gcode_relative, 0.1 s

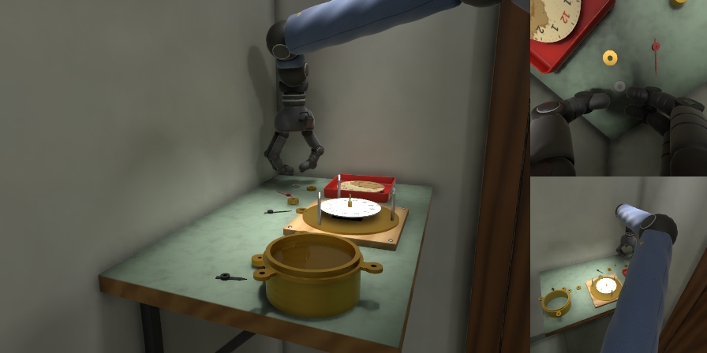R 1000 -36 38, -1 0 -100, -3 100 0, 22, tips 0 -24 158, 15 20 160, -15 20 160. Base. Camera 41 374 279, 92 -31 -23, -33 -94 -3

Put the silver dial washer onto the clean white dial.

G91 G1 X0.0 Y0.3 Z-3.1 A0.0 B-0.1 C-0.2 S19.4
M100 (thumb) 0.0 1.0 -0.6
